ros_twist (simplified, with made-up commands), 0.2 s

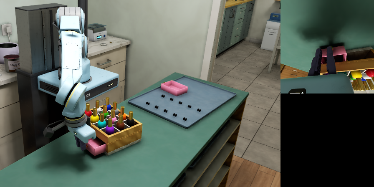R 503 -446 936, 4 15 -99, -97 25 0, 14. Base. Camera 1105 -1088 1524, -47 78 -41, 84 54 7

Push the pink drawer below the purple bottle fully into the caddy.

twist: {linear: {x: -0.001, y: 0.020, z: -0.077}, angular: {x: 0.00, y: 0.00, z: 0.00}}
gripper: {position: 0.014}
cmd_vel: {linear: {x: 0.000, y: 0.000}, angular: {z: 0.00}}
